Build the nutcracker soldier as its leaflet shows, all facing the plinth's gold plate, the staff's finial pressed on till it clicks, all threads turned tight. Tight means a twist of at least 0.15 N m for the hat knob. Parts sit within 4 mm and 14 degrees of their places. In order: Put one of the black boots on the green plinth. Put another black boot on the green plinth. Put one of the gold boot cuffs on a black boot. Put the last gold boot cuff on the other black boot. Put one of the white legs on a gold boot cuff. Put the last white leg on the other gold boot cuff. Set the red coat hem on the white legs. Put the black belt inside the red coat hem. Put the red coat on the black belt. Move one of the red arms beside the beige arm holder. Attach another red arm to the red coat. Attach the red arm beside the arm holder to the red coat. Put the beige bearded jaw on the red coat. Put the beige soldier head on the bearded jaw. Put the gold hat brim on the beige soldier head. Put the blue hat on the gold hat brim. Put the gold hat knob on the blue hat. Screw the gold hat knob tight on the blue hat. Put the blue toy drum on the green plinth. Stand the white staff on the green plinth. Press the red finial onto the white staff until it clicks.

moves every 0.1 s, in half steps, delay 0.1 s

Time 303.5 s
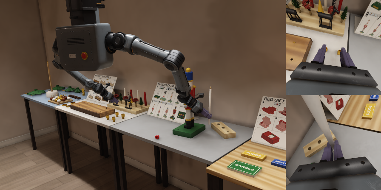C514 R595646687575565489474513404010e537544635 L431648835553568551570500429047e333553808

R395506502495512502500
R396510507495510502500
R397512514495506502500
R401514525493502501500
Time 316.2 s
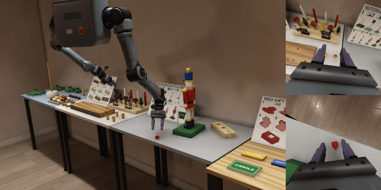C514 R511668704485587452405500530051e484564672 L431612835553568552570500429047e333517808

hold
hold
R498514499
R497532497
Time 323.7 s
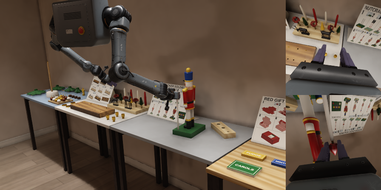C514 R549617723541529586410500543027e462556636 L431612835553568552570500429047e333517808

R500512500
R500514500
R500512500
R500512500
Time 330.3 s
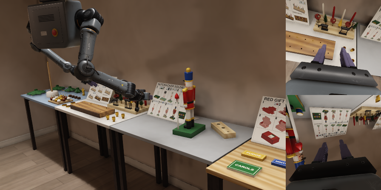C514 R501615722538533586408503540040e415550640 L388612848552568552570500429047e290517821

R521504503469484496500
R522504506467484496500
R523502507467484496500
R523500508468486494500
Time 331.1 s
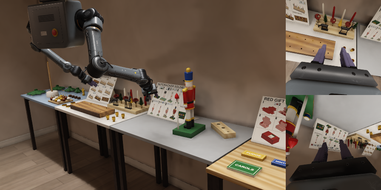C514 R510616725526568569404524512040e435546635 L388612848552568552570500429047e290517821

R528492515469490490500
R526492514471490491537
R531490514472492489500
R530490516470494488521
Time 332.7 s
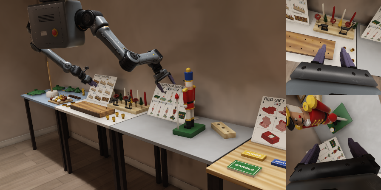C514 R538605739546589501419543460093e477544664 L388612849552568552570500429047e290517821

R532488508469494495500
R531488504469494496500
R530490501469494496500
R529492500469492496500
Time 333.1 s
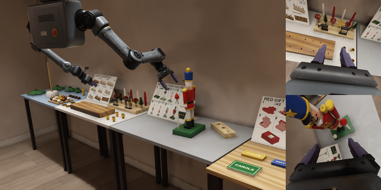C514 R545602741551584483423536448093e481544678 L388612848552568552570500429047e290517821

R529494496468492498500
R528494493467490500500
R524496491465490499500
R523498489465490499500
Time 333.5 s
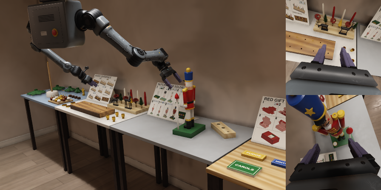C514 R552601740554577466427522435093e486541688 L388612848552568552570500429047e290517821

R521500488469488501500
R519500487472490503500
R512502488479492501500
R507500494487494500500
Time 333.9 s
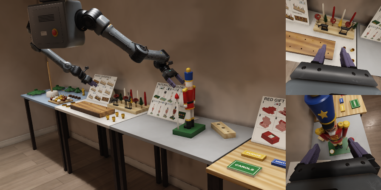C514 R556600737557567452433505426093e490536695 L388612848552568552570500429047e290517821

R504500497
hold
hold
hold
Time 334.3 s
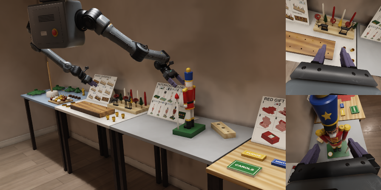C514 R557600737558564450435500424093e490535696 L388612848552568552570500429047e290517821

R508510493500502500500
R516520485500506500500
R523530480500508500500
R528536478502508501500
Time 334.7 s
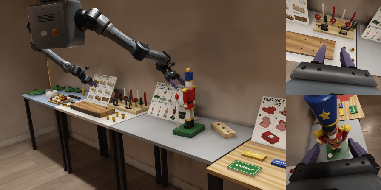C514 R560604735557564448433500426093e491534697 L388612848552568552570500429047e290517821

R526526477500506500500
R522512482
R514504489
R508500493
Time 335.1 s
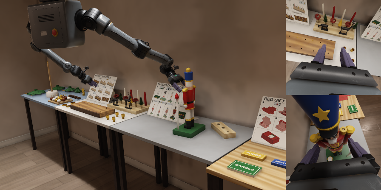C514 R565608730555564446430500429093e493531699 L388612849552568552570500429047e290517821

R507496494
R504496495
R504496497
hold
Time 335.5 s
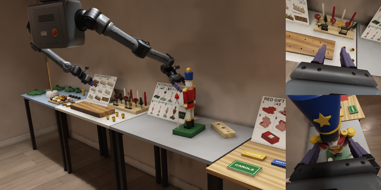C514 R566608729555564446430500429093e494531698 L388612848552568552570500429047e290517821

R499496502
R496496503
R493498506
R490500507
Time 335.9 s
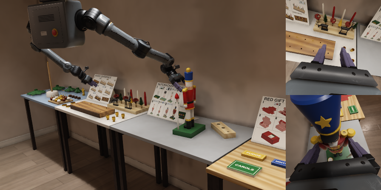C514 R566607729555564446430500429093e494531698 L388612848552568552570500429047e290517821

R493502506500494500500
R497506501500486500500
R501508498500482500500
R501506498500482500500
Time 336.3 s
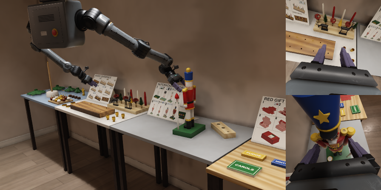C514 R565608730558564450435500424093e494531696 L388612848552568552570500429047e290517821

R502502496
R505498494
R507496494
R507496494
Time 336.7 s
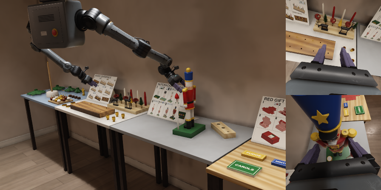C514 R566608729561564454440500420093e495530692 L388612848552568552570500429047e290517821

hold
R503496499
R499496502
R496496503
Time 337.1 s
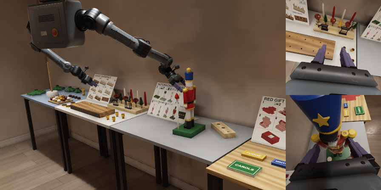C514 R566607729561564454440500420093e495529691 L388612848552568552570500429047e290517821

R493498506
R492498507
R492500507500502500500
R492500507500506500500
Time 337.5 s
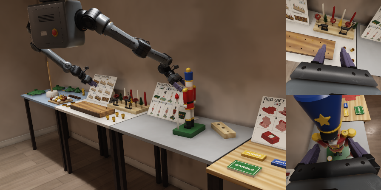C514 R565607730561564454440500420093e495530691 L388612848552568552570500429047e290517821

R489496510500510500500
R484490515500510500500
R477480520
R473472525
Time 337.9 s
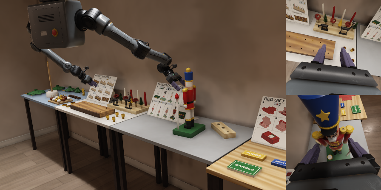C514 R562605733558564450435500424093e493532695 L388612848552568552570500429047e290517821

R477476520
R485484513
R493492506
hold
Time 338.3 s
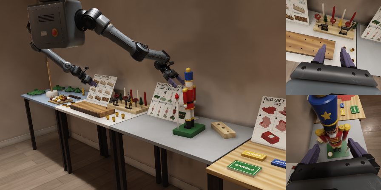C514 R557601737558564450435500424093e491535696 L388612848552568552570500429047e290517821

hold
hold
R497498512
R490496526
R484496543
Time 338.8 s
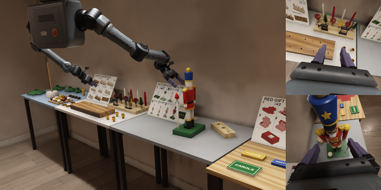C514 R557600737558564450435500424093e490535697 L388612848552568552570500429047e290517821

R481494551
R485494542
R491496524
R495498511
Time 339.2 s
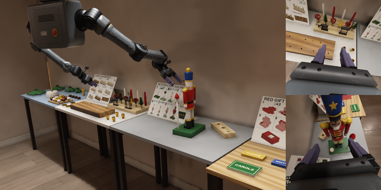C514 R553599747558564450435500424093e488536704 L388612849552568552570500429047e290517821

R498500504
hold
hold
hold
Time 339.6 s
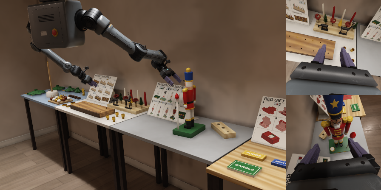C514 R553599748558564450435500424093e488536705 L388612848552568552570500429047e290517821

hold
hold
hold
hold
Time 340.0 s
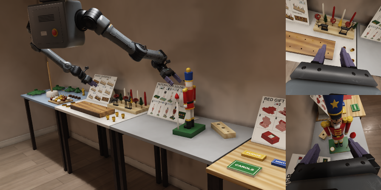C514 R553599748558564450435500424093e488536705 L388612848552568552570500429047e290517821

hold
hold
hold
hold
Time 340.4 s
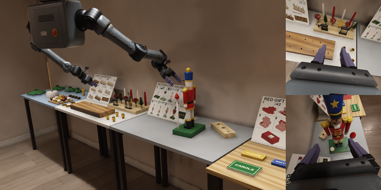C514 R553599748558564450435500424093e488536705 L388612848552568552570500429047e290517821

done
